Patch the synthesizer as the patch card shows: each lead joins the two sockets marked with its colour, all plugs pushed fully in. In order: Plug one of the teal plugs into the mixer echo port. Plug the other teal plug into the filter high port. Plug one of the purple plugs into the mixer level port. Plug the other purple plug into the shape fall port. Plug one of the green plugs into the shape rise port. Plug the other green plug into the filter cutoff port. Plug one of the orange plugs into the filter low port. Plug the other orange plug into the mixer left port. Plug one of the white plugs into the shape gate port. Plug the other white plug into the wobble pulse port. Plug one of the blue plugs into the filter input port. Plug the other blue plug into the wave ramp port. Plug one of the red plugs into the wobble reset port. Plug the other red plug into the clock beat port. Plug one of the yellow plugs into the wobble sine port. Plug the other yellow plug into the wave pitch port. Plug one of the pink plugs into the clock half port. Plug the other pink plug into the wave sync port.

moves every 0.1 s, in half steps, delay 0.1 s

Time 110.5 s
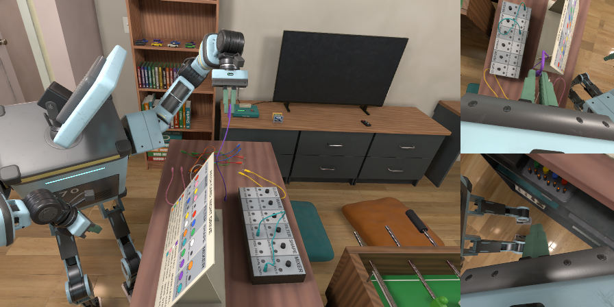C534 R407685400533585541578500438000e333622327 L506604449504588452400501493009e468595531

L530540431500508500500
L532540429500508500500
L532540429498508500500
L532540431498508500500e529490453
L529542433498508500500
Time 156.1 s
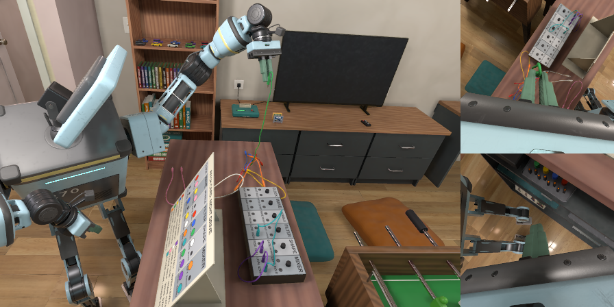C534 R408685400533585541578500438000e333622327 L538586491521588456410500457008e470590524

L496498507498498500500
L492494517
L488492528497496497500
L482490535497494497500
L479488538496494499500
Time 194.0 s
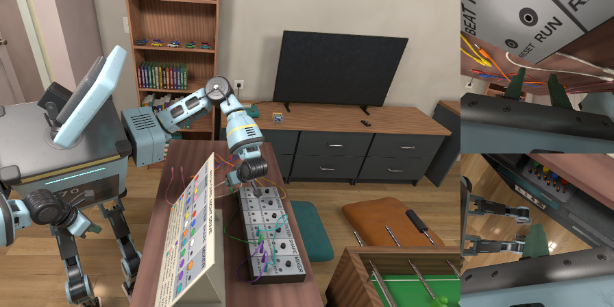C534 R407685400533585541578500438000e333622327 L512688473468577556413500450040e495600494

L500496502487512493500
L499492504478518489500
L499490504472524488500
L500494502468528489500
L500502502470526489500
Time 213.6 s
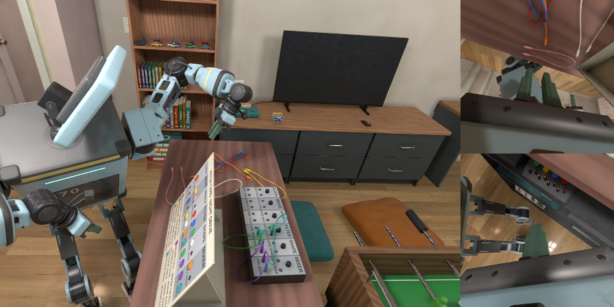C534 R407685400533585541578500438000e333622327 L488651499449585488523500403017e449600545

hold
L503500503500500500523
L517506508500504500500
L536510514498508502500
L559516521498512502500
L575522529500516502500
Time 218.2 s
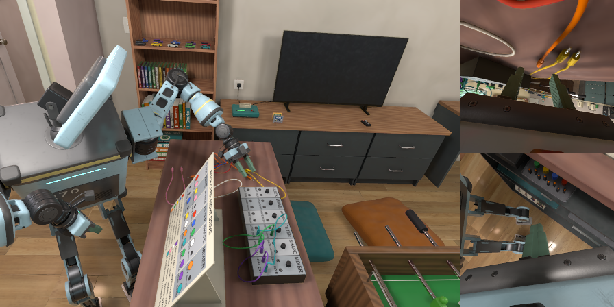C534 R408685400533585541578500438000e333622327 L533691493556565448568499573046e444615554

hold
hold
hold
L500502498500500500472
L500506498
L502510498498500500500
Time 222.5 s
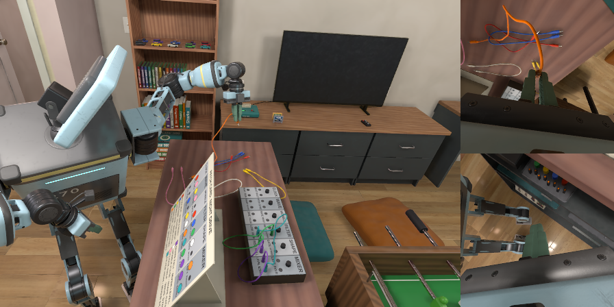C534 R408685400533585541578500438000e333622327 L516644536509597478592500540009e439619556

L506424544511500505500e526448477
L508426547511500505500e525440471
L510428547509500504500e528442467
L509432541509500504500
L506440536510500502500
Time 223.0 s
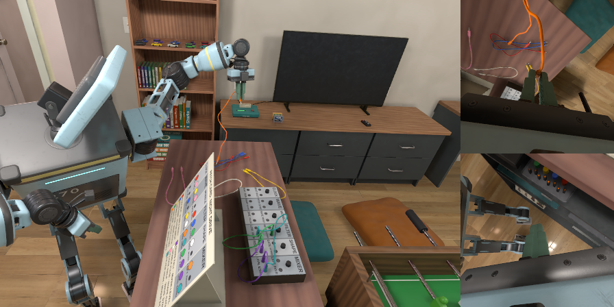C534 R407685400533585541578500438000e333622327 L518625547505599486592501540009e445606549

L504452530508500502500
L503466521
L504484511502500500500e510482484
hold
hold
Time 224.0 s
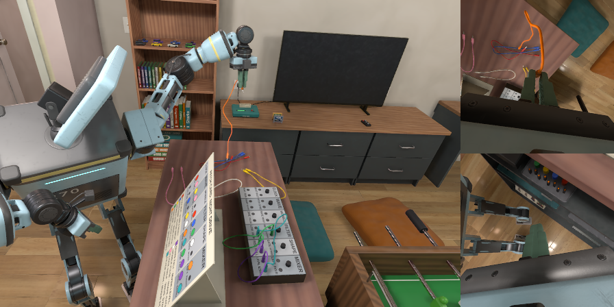C534 R407685400533585541578500438000e333622327 L519615553504600492592500538009e451598542

L503482503527528508500e508468473
L505476505535536510500e505462468
L505472505539540509500e498466471
L507470506540544505500
L509468506541544501500
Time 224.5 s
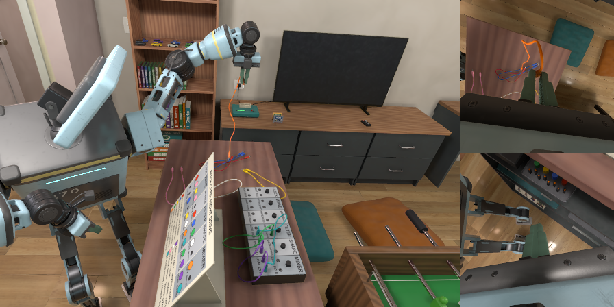C534 R408686400533585541578500438000e333622327 L520609554498598521600500508009e452590536

L511466507542544497500
L513468505541544493500e469500511
L516468503541544491500e473520529
L517466506540544486500e473530537
L516466502536544484500e471536539
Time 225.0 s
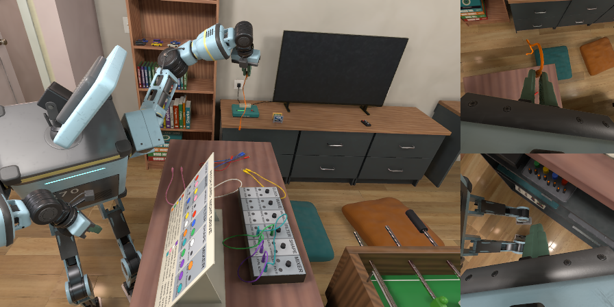C534 R407685400533585541578500438000e333622327 L524600556519582554594501466009e445589537

L512466492533546481500e470546543
L506468481529550482500e481564549
L497474467520554484500e497582551
L488480454511556488500e508586545
L475482439506558493500e503568531
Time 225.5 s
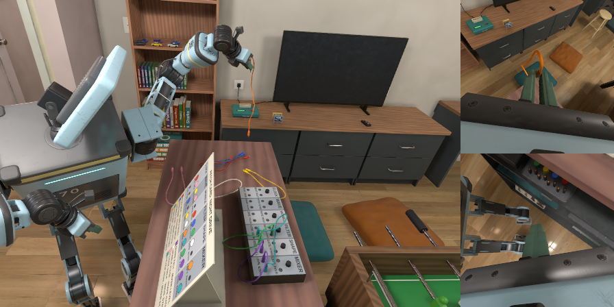C534 R407685400533585541578500438000e333622327 L525591550559560554567500426009e440604549

L463486428500560500500
L456490421499560506500
L453494416496560507500
L455496416496562509500
L457496419498562510500
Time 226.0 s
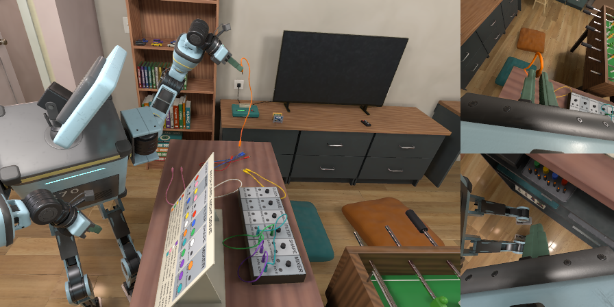C534 R407685400533585541578500438000e333622327 L514588529578561513516501401009e440617555

L462498420500562508500
L468502423501562506500e521508498
L473504426499562506500e525510497
L477504429499562506500
L482504433501562504500e539510492
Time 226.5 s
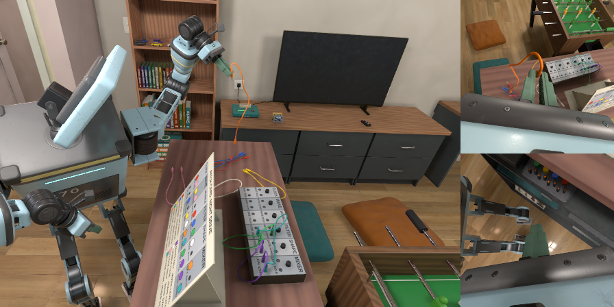C534 R407685400533585541578500438000e333622327 L504588508569565469459500409009e446621555

L486506435502560502500e528506492
L484506441500556500500e528506492
L485504449500550500500e520502494
L488504462500538502500e518498494
L492502474500526502500e520502492
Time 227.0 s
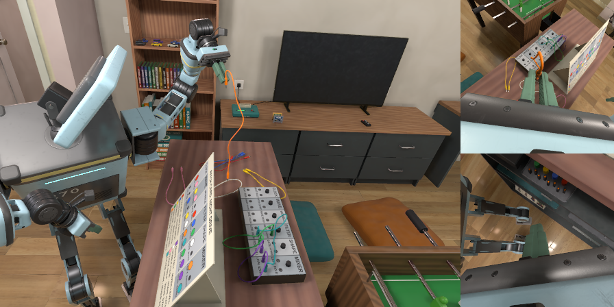C534 R408685400533585541578500438000e333622327 L500589492544566439419501442009e454622553

L497502485500514500500e513502495
hold
hold
hold
hold
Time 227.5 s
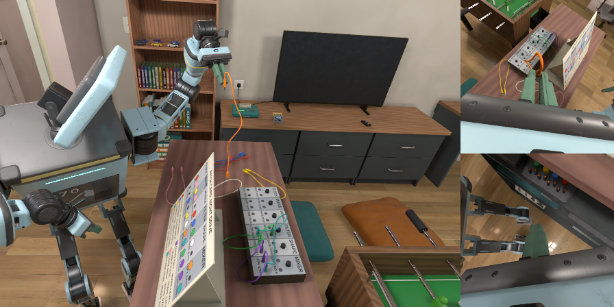C534 R407685400533585541578500438000e333622327 L499589490538566435414500450009e457622552

hold
hold
hold
hold
hold
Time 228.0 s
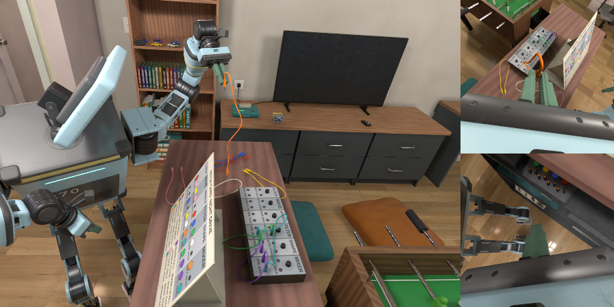C534 R407685400533585541578500438000e333622327 L499589490538566436414500449009e457622552

hold
hold
hold
hold
hold
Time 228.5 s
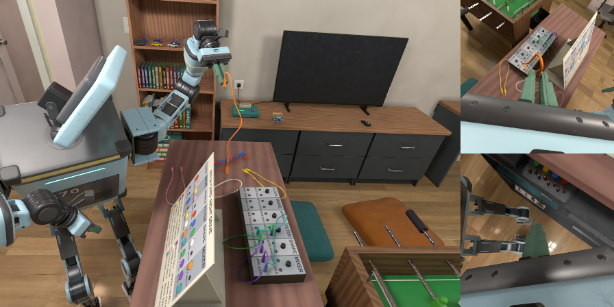C534 R407685400533585541578500438000e333622327 L499589490538566436414500449009e457622552

hold
hold
hold
hold
hold
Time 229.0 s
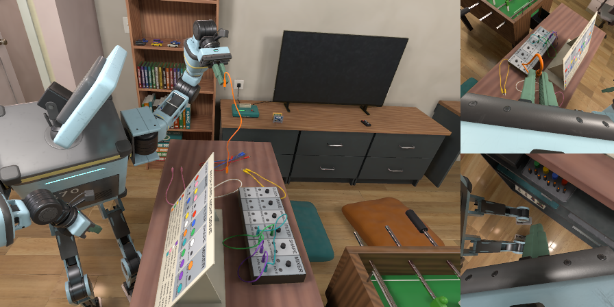C534 R407685400533585541578500438000e333622327 L499589490538566436414500449009e457622552

hold
hold
hold
hold
hold
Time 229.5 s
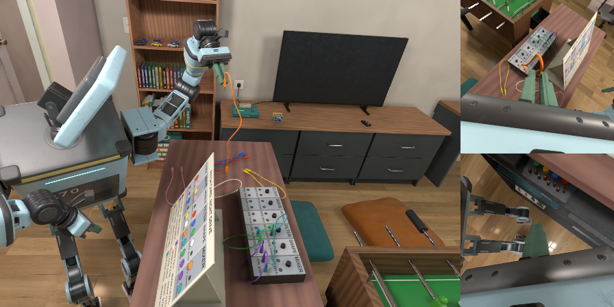C534 R407685400533585541578500438000e333622327 L499589490538566436414500449009e457622552

hold
hold
hold
hold
hold
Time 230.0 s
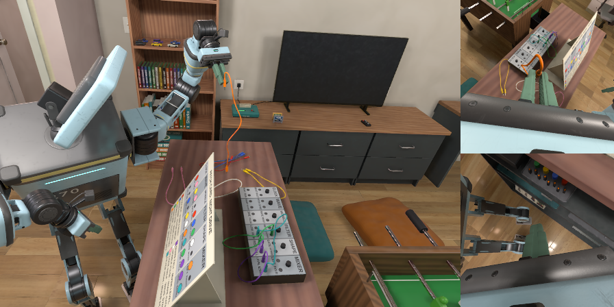C534 R407685400533585541578500438000e333622327 L499589490538566436414500449009e457622552

hold
hold
hold
hold
hold
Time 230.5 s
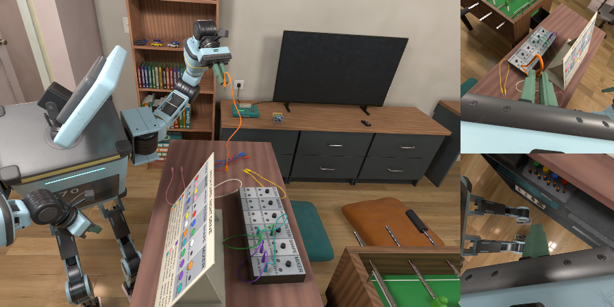C534 R407685400533585541578500438000e333622327 L499589490538566436414500449009e457622552

hold
hold
hold
hold
hold
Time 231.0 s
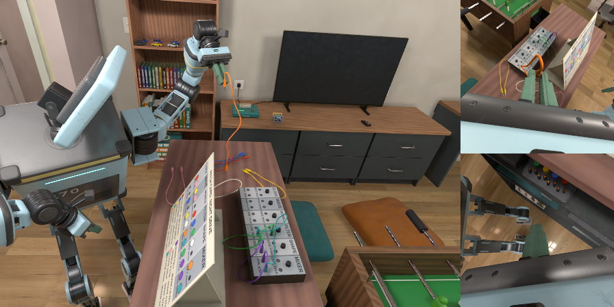C534 R407685400533585541578500438000e333622327 L499589490538566436414500449009e457622552

L495512497500502500500
L488528491500504500500
L483546484500506502500
L480558481500508502500
L486566479502510500500
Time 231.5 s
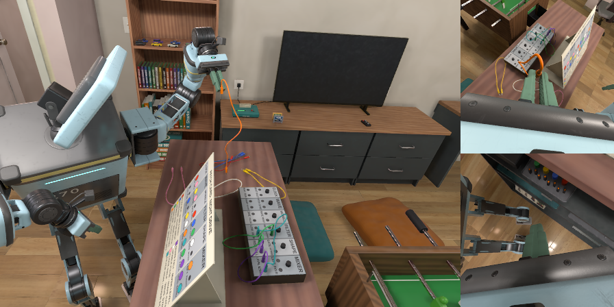C534 R407685400533585541578500438000e333622327 L496597487535566434412500452009e457628553

L497570475503510503500
L508572473505510503500
L514572474507510504500
L516568473507510504500
L519566469507510504500
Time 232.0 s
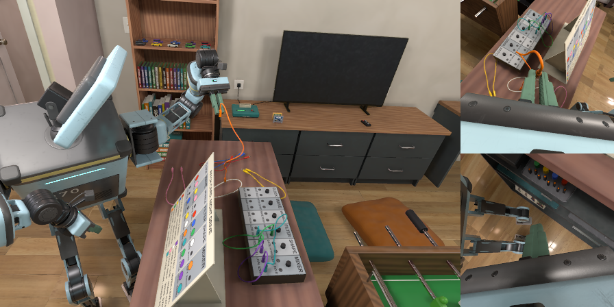C534 R407685400533585541578500438000e333622327 L498618479527570434407499462009e459643554

L522564466510510502500
L525560461510512502500
L528554455508514502500
L531548452508514502500
L532544448510514502500
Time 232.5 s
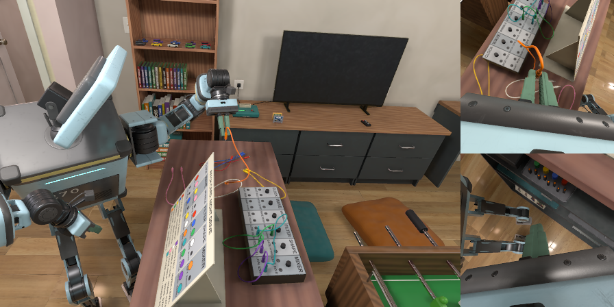C534 R407685400533585541578500438000e333622327 L504633469518576437404500472009e462644552

L532540448510514502500
L532540448508514502500
L533540446506514501500
L531540445506512501500
L529542445506508499500
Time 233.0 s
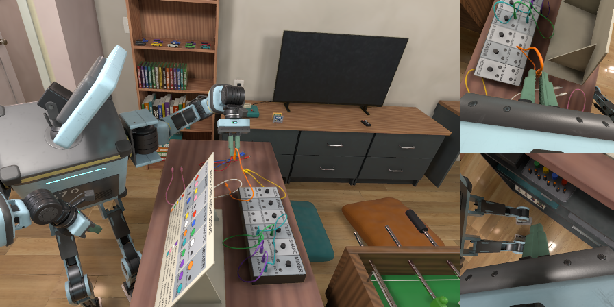C534 R408685400533585541578500438000e333622327 L514646453507581442401499487009e477640543

L525542442504506499500
L522540439
L520540439
L520540439500500500500
L520540439
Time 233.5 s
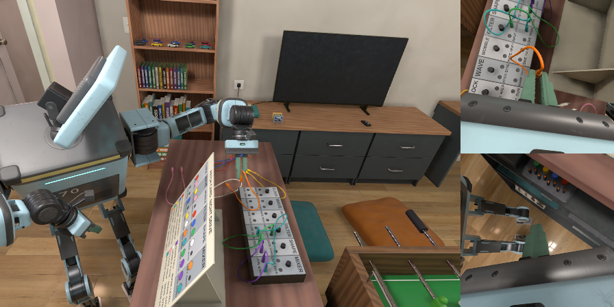C534 R407685400533585541578500438000e333622327 L519657438506582444401500490009e485639536

L522538437498496500500
L526534436494488499500
L529528435490484498500
L533526436488480497500
L536528440488476497500
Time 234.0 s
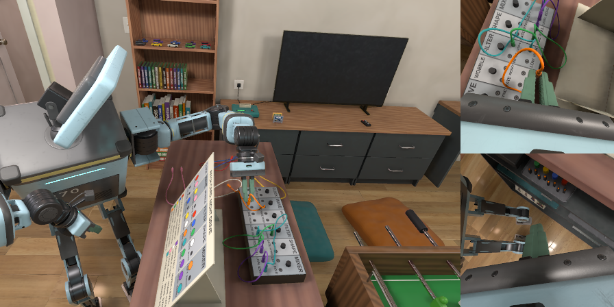C534 R407685400533585541578500438000e333622327 L526667420511580441402499481009e494640525

L531538462493484496500
L523548487497492497500
L516544502
L511532505
L506516501
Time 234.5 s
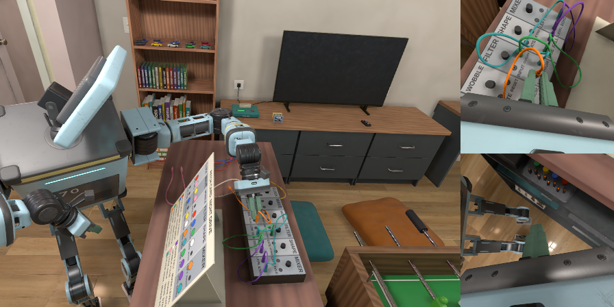C534 R407685400533585541578500438000e333622327 L533677413519577438404500471009e498642520

hold
hold
hold
hold
hold
